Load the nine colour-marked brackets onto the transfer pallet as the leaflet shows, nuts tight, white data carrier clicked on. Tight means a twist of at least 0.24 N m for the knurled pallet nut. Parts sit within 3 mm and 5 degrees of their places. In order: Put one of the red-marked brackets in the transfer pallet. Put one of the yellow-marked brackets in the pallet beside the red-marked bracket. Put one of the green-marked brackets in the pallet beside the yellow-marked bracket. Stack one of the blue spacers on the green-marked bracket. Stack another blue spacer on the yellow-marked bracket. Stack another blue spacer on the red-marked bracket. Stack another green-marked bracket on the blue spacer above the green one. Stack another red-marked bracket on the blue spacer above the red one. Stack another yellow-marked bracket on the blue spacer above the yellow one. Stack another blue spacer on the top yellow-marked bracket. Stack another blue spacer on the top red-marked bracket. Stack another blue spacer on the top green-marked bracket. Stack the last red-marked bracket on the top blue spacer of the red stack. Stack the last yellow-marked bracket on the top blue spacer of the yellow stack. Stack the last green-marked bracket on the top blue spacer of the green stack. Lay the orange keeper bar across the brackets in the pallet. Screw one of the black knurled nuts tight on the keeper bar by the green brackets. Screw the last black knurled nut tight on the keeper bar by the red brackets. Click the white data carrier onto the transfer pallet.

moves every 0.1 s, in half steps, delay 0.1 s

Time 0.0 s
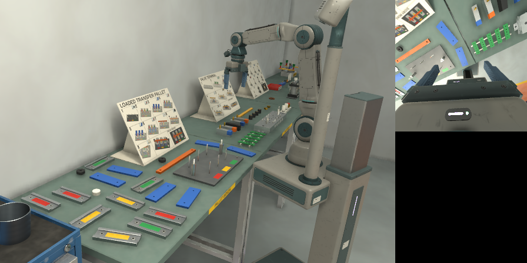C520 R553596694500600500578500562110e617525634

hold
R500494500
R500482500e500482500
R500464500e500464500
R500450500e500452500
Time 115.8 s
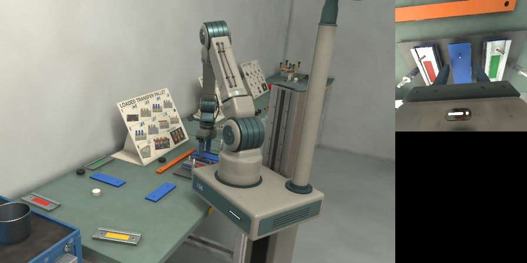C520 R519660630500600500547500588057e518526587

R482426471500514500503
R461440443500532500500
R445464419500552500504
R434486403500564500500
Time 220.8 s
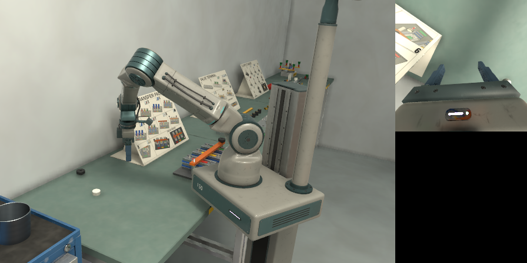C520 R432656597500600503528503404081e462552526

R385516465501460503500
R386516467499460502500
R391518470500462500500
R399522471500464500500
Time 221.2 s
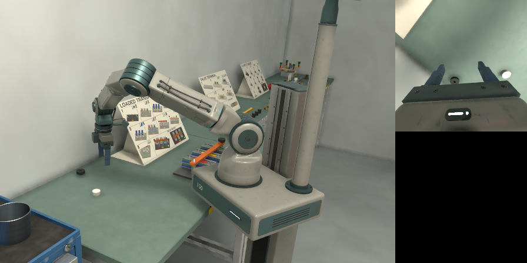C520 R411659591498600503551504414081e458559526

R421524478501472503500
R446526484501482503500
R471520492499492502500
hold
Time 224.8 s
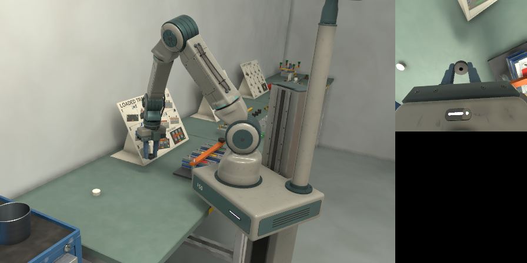C520 R464652592498600499577502564030e490522546

R610478511501432498500
R609480513501432498500
R608484513501434498500
R601494512501442498500
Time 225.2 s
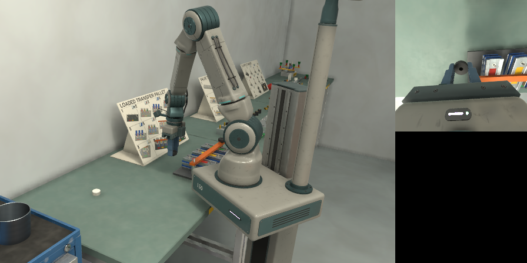C520 R489647594499600499533501594030e510513553

R588504508501452498500
R560514506500468500500
R535520504500482500500
R516516502
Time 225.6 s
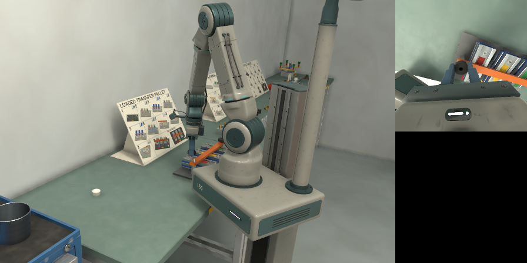C520 R505648596500600499505501600030e516512558

hold
hold
hold
R498502499
R498504499
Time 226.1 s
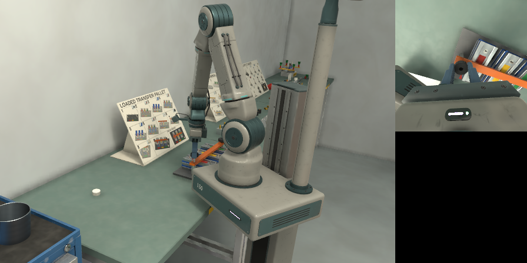C520 R506650596500600499503501600030e516512558

R501506498
R500508500500498500500
R500510500
R500510500
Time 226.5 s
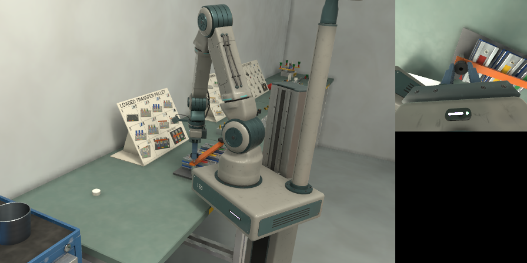C520 R506651596500600499502501600030e515513560

R500512500
R500512500
R498508499
R498504499
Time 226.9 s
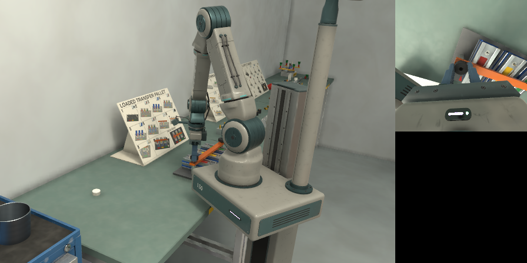C520 R506653596500600499502501600030e514514562

hold
hold
R498502499500544500500
R498502499500588500500
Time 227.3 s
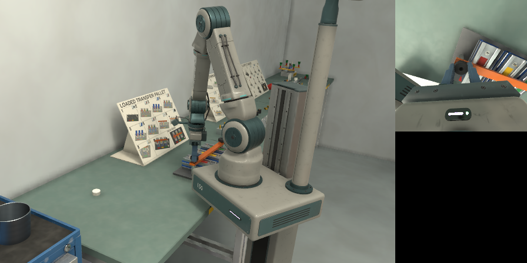C520 R506653596500600499502501600030e514514562

R499502497500612500500
R499502497501612498500
R499502497501614498500
R499502497501614498500e459512479
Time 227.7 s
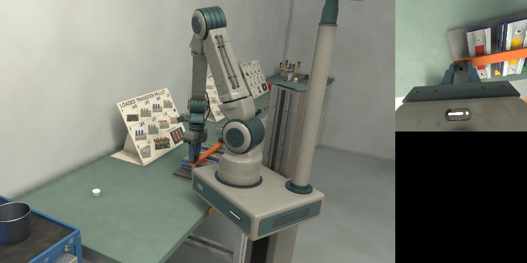C520 R506653596500600499564501577030e510515560

R497502497499614497500
R497502497499614497500
R497502497499614497500
R497502497499612497500
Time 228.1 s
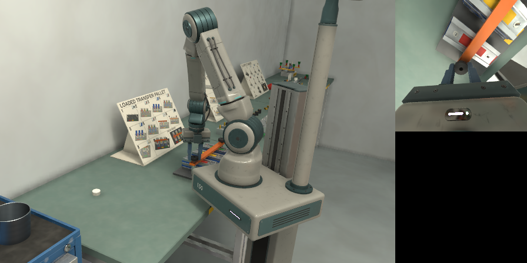C520 R507653596499600499600501509030e503517556

R497502497499612497500
R497502497499614497500
R497502497499614497500
R497502497499614497500
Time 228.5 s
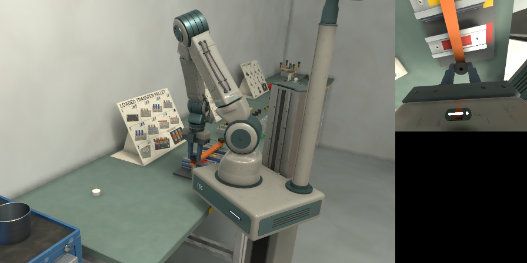C520 R507654596499600500570500429030e493521550

R496502498498614499500e447532471
R494502498498614499500
R494502498499612497500
R494502498498612499500
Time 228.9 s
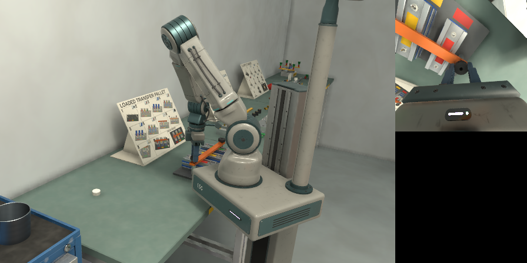C520 R507654596499600500509500400030e486525546

R494502498498614499500
R496500498498614499500
R496500500498614499500
R496500500498614499500
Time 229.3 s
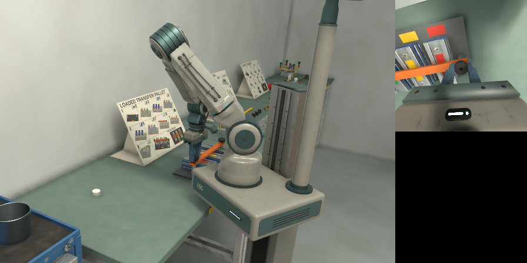C520 R507654596500600500436500423030e478532542

R496500500498614499500
R496500500498614499500
R496500500498614499500
R496500500498606499500e469538485
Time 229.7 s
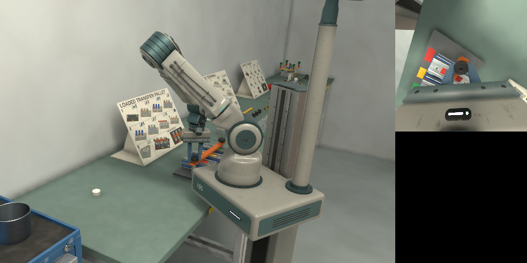C520 R507654596500600500400500491030e472538539

R496500500498570499500
hold
hold
hold
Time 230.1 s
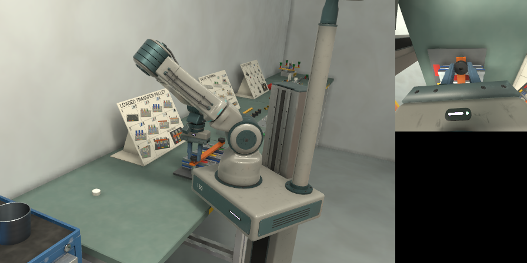C520 R507654596500600500408500540030e468543537

R500500500500500500500
hold
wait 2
R500500500500500500511
R498500499
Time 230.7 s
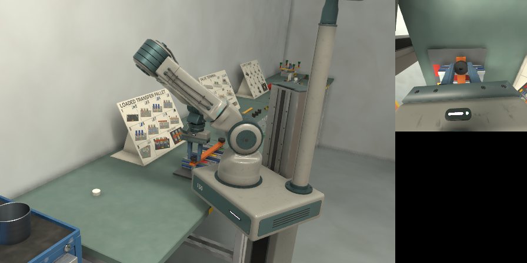C520 R507654596500600500408500540030e468543537

hold
hold
R500500500500484500500
R500500500500442500500
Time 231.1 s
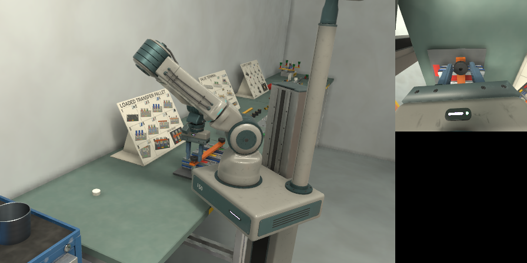C520 R506654596500600500408500539041e468543537

R500500500500404500500
R500500500500386500500
R500500500499382502500
R500500500499382502500e530468517
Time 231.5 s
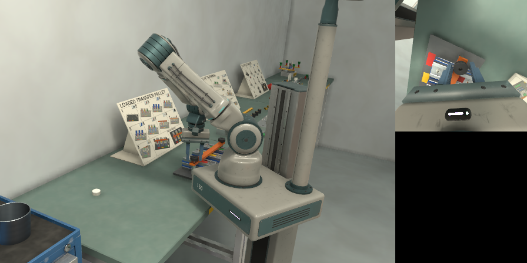C520 R506654596500600500403500475041e474536540

R502498501500382500500
R500500500500384500500
R500500500499384502500
R500500500499384502500
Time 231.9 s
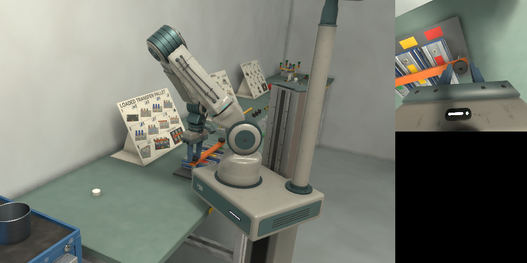C520 R506654596500600499444500417041e478532542

R500498500499382502500
R500498500502382501500
R500500500502382501500
R500500500499384502500
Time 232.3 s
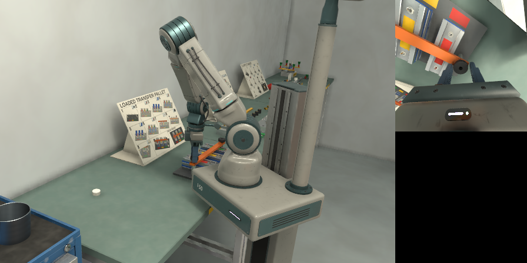C520 R506654596500600500522500402041e487524547

R500500500497384501500e536480524
R500500500500384500500
R500500500500382500500
R501500498499382502500
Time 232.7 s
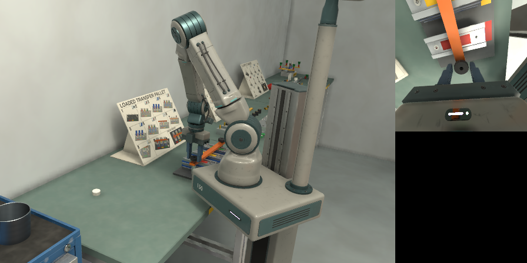C520 R506654596500600499586500449041e496520552

R500500500499384502500
R500500500499384502500
R500498500500384500500
R500500500500384500500
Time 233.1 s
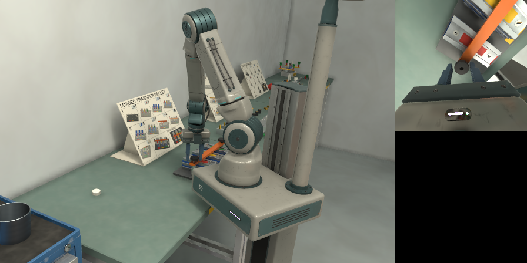C520 R506654596500600499596501529041e504517556

R500500500499384502500
R500500500499384502500
R502498501501384503500
R500500500500382500500
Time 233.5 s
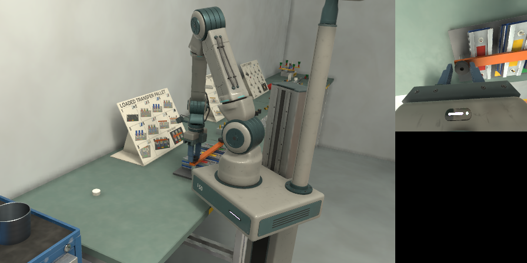C520 R506654596500600499545501589041e511515560

R500500500500382500500
R500500500500384500500
R500500500499384502500
R501500498499384502500e522498514
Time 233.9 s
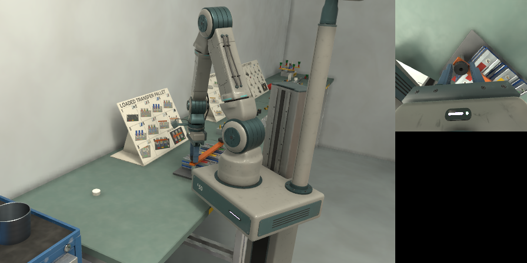C520 R506654596500600499465501594041e517514564

R500500500499384502500
R500500500499384502500
R500500500499384502500
R500500500501384503500
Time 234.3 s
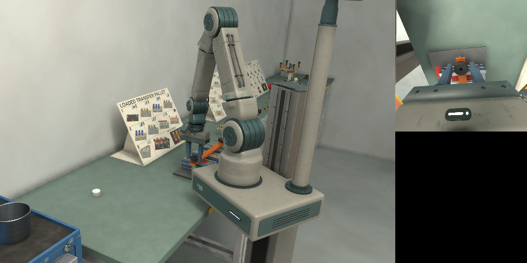C520 R506654596500600499408501538041e522514567

R500500500502400501500
R500500500500442500500
hold
hold
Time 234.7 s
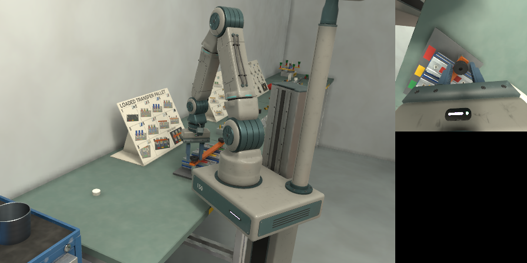C520 R506654596500600500404500473041e526514569

R500500500500502500460
R500500500500502500460
R497500501502500501490
R497500501500500500490
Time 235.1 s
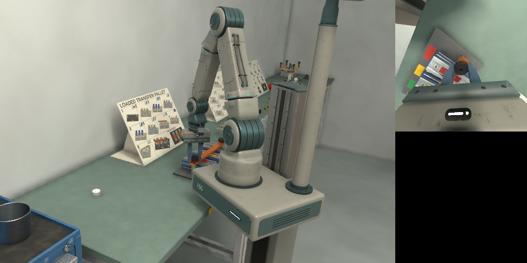C520 R507654596500600499404500473031e526514569

R497500501500516500490
R497500501500560500500
R497500501500598500500
R497500501500616500500
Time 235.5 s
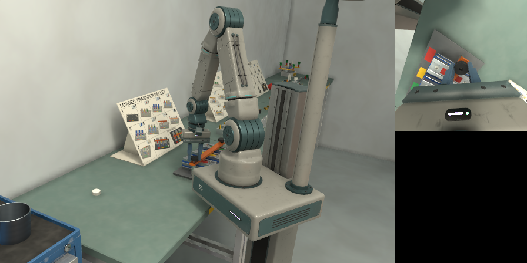C520 R507654596500600499401500488031e525514569

R497500501501618498500
R498500499501618498500
R500500500501618498500
R500498500501618498500
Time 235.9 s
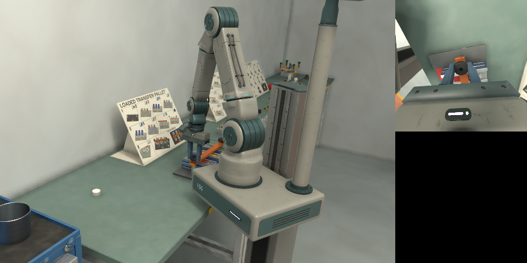C520 R506654596500600499430500571031e519514565

R500498500499618497500
R501498498499618497500
R501498498499618497500
R501498498499616497500
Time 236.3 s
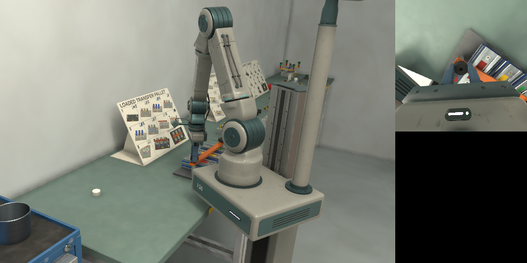C520 R506654596499600500495500600031e516514563

R501498498499616497500
R499498497499616497500
R500498496499618497500
R500498496498618499500
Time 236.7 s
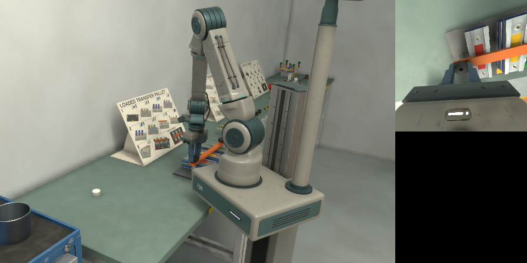C520 R506654596500600500569500572031e510515560

R500498496498616499500
R500498496498616499500
R500498496498616499500
R498498495498618499500
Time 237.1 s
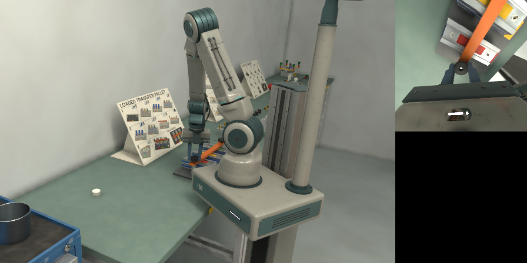C520 R507654596499600500600501498030e503517556

R498498495498618499500e450520470
R497498497496616498500
R497498497496616498500
R497498497498616499500
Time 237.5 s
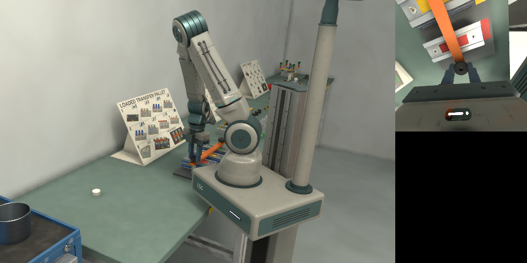C520 R507654596500600500559500419031e492522550

R495498496498616499500
R494498498498616499500
R494498498498618499500
R496498498498618499500
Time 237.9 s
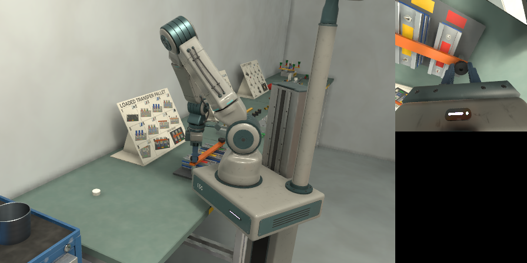C520 R507654596500600500492500400030e485526546

R496498498498616499500
R496498500500616500500
R496498500500616500500
R496496500500618500500e464538478
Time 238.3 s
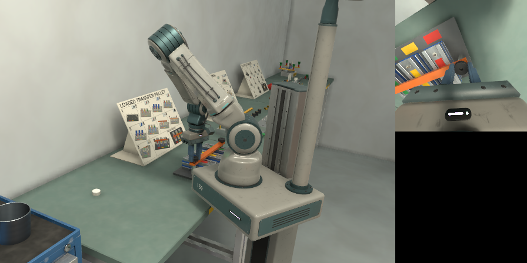C520 R507654596500600500421500438030e477533542

R496496500500618500500
R497496501500616500500
R497496501498600499500
R497496501498558499500
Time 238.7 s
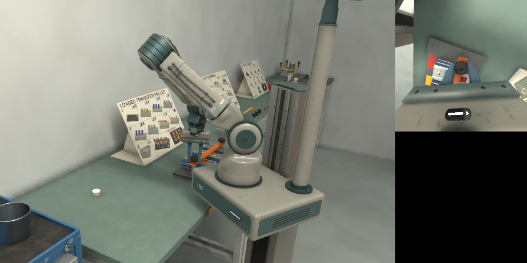C520 R507654596500600500401500515030e470540538

hold
hold
R500498500498500499511
R500498500498492499500
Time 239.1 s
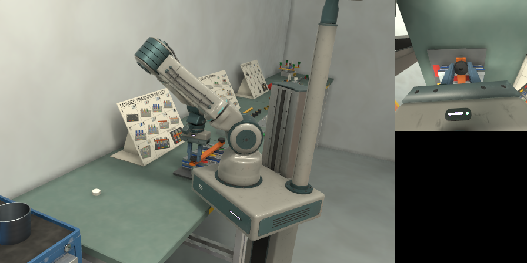C520 R506654596500600500408500540030e469542538

R500500500498454499500e506492502
R501502498500412500500
R501500498500388500500
R501500498500382500500
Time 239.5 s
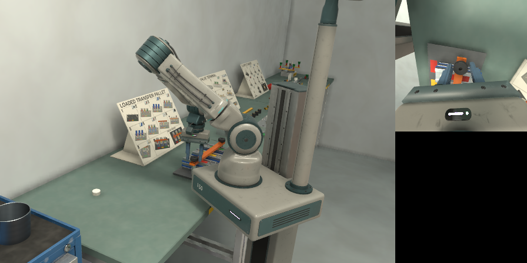C520 R506654596500600499400500502041e472538539

R500500500499382502500
R502500501499382502500e533468520
R502498501499382502500
R501500498500384500500
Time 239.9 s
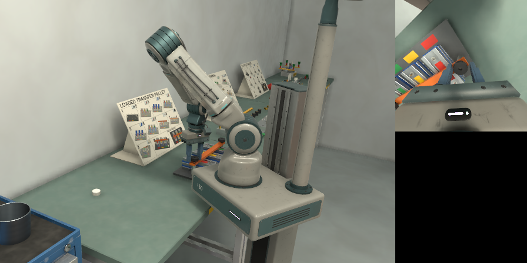C520 R506654596500600499424499435041e477533542

R500500500500384500500
R500500500499384502500
R500498500499382502500
R500498500501382503500
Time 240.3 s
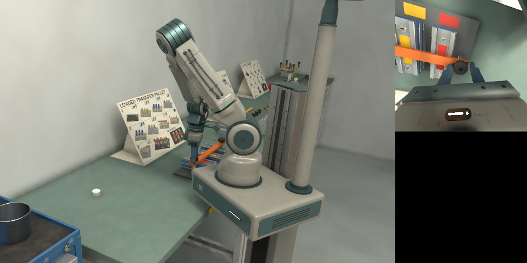C520 R506654596500600499505499400041e487525547

R500500500501382503500
R500500500500384500500
R500500500500384500500
R498500499500384500500
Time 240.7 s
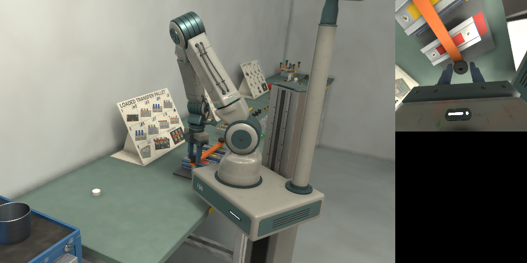C520 R507654596500600500570500428041e494521551

R500500500499384502500e535486521
R500498500499382502500
R500500500500382500500
R500500500500384500500
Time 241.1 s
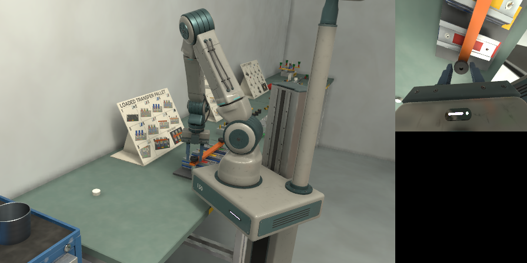C520 R506654596500600499600501502041e502517555

R500500500500384500500
R500498500499384502500
R501500498499384502500
R500500500499384502500
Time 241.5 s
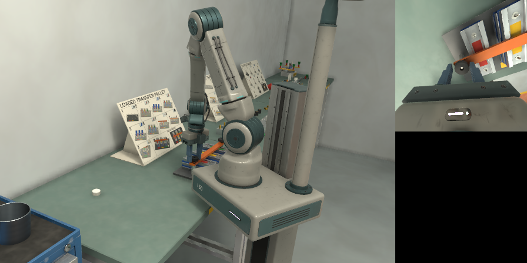C520 R506654596500600499566501575041e509515559

R500500500500384500500
R500500500500384500500
R500500500500382500500
R500500500499382502500
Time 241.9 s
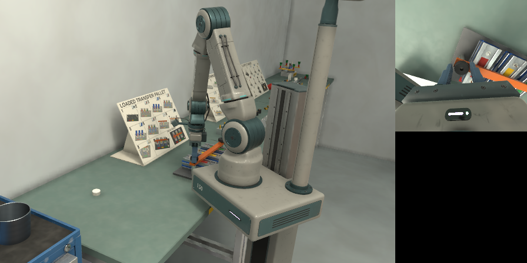C520 R506654596500600499491501600041e515514563

R500498500499384502500
R500500500499384502500
R500500500501384503500
R500500500499384502500
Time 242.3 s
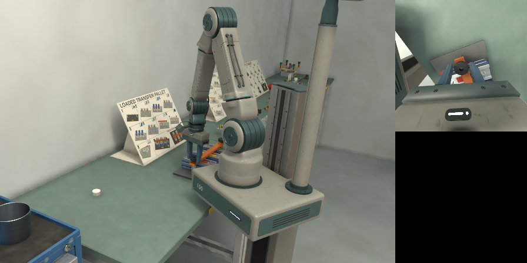C520 R506654596500600499421501561041e521514566

R502500501499384502500
R500500500500392500500
R500500500502430501500
R500500500500472500500
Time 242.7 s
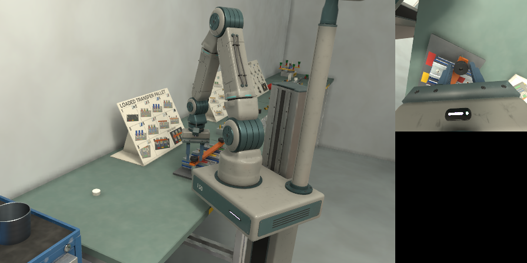C520 R507654596500600499401500485041e526514570

R500500500
R500500500500500500460
R498500499500500500460
R501500498500500500460
